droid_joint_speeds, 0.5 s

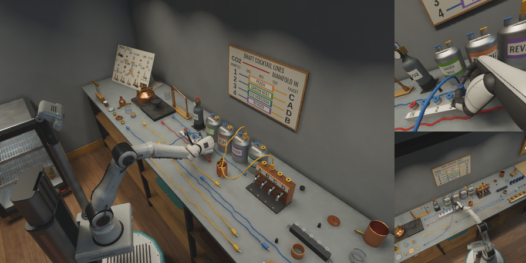R joints -22 29 94 93 31 -58, 714 452 862, -4 83 -56, 99 8 6, 6, tips 27 45 153, 26 81 157, 9 64 89, -14 61 79, -31 59 72. Torso joints 298. Base. Camera 446 -939 2029, 13 78 -61, 98 -21 -6

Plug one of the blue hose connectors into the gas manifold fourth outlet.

[0.16, -0.10, 0.09, -0.17, 0.15, 0.00, 0.84, -0.005, -0.020, 0.003, -0.004, 0.030, 0.001, 0.000, -0.001, 0.020, 0.001, -0.007, 0.016, 0.001, -0.007, 0.014, 0.000, 0.000, 0.000, 0.000]
